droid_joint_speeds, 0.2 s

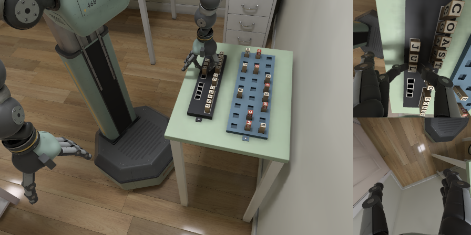R joints -7 126 -6 120 -60 24 37, 391 -467 232, 0 0 -100, 0 100 0, 126, tips 0 -75 145, 23 74 147, 0 74 147, -23 74 147. L joints 94 44 -119 127 -66 -13 10, 379 200 37, 0 0 -100, 93 36 0, 15, tips 0 18 144, 23 -85 142, 0 -14 146, -23 -84 143. Torso joints 758. Base. Camera 811 -484 803, -40 44 -81, 80 59 -7

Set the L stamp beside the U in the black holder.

[0.00, 0.00, 0.00, 0.00, 0.00, 0.00, 0.00, 0.00, 0.000, 0.000, 0.000, 0.000, 0.000, 0.000, 0.000, 0.000, 0.000, 0.000, 0.000, 0.000, 0.00, 0.00, 0.00, 0.00, 0.00, 0.00, 0.00, 0.87, 0.000, 0.005, 0.000, 0.000, 0.000, 0.000, 0.000, 0.000, 0.000, 0.000, 0.000, 0.000, 0.000, 0.000, 0.000, 0.00]
